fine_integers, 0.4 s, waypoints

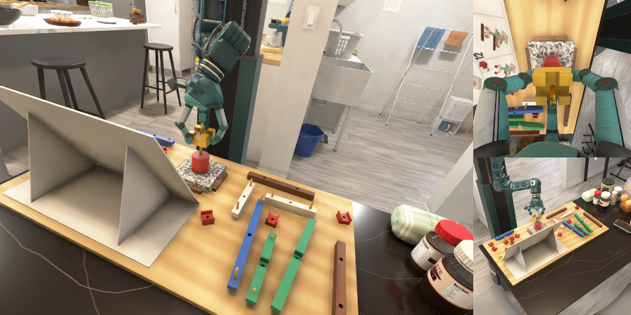R 310 87 148, -2 -1 -100, -83 55 1, 56, tips 0 -38 152, 34 19 152, -28 16 152. Base. Camera 818 320 444, -82 -21 -54, -32 94 12
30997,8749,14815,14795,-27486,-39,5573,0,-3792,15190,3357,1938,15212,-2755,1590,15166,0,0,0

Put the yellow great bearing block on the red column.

30979,8546,11623,14830,-27612,-13,3957,100,-2001,14695,1561,-59,14419,-2114,1067,14937,-2,0,-2
